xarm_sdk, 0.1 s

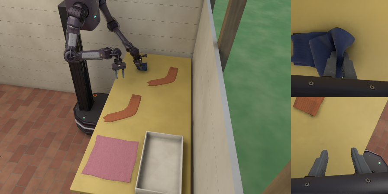R 371 -244 129, 14 -26 -96, -89 -46 0, 45. L 506 56 35, 28 24 -93, 6 -97 -23, 11. Base. Camera 787 -1697 1280, -10 73 -68, 99 16 3
right.set_servo_cartesian([371.2, -243.8, 128.9, 180.0, -17.1, -62.4])
right.set_gripper_position(350)
left.set_servo_cartesian([505.6, 56.1, 35.1, -165.8, -16.6, -0.7])
left.set_gripper_position(82)
base.move(0.0, 0.0, 0.0)

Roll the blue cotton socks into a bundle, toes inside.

right.set_servo_cartesian([371.0, -243.5, 129.1, 180.0, -17.1, -62.4])
left.set_servo_cartesian([503.9, 71.4, 57.0, -168.6, -17.0, 0.2])
left.set_gripper_position(46)
base.move(0.0, -0.1, 0.0)
